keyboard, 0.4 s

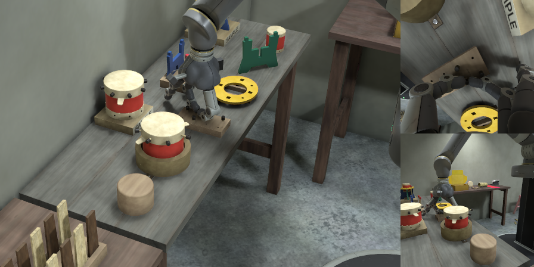R 28 999 1481, -1 100 2, -54 -2 84, 5, tips 0 -16 157, 30 111 168, 0 12 159, -30 111 168. Camera 1021, 2 58 81, 100 -3 0

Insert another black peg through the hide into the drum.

> r13 s1 x5 thumb 0 1 -1 index 0 -9 6 middle 0 -3 -1 ring 0 -3 1
